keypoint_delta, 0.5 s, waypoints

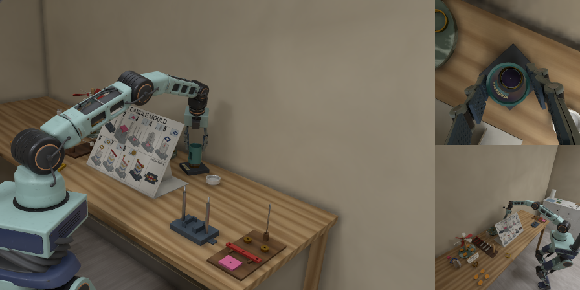R -44 684 1755, 1 94 33, 100 0 -3, 57. Base. Camera 798, 3 36 93, 100 -7 0

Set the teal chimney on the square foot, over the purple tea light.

R500511501506499501494499501 B500500500
